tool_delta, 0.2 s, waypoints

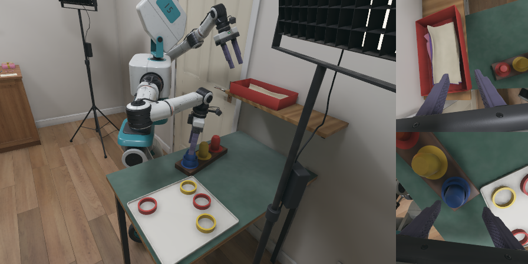R 13 578 911, -14 99 0, 2 0 -100, 90. L 215 233 1188, 46 88 -14, -73 28 -63, 55. Base. Camera 723, 4 48 88, 100 -8 0

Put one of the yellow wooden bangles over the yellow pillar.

R498584513502511525500 L500499500501500500500 B500500500
